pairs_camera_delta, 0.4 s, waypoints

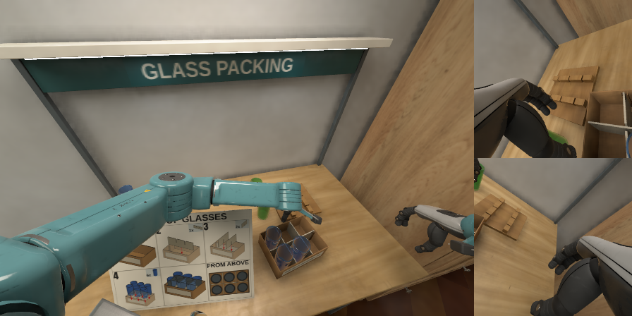R 482 212 465, 0 78 62, 11 -62 78, 58, tips 15 10 124, 22 84 126, 4 83 125. L 180 192 618, -1 78 63, -38 58 -72, 64, tips 15 -7 124, 22 -86 125, 4 -87 125. Base. Camera 685, 0 -78 -63

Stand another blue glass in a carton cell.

R: position x=+0 y=+0 z=+0 thumb thumb_x=+0 thumb_y=+0 thumb_z=+0 index index_x=+0 index_y=+0 index_z=+0 middle middle_x=+0 middle_y=+0 middle_z=+0 | L: position x=-121 y=-52 z=+64 rotation rx=+0.1 ry=+0.1 rz=-0.1 grip=+1 index index_x=+0 index_y=+0 index_z=+0 middle middle_x=+0 middle_y=+1 middle_z=+0 | base forward=+0 left=+0 turn_left=+0.0
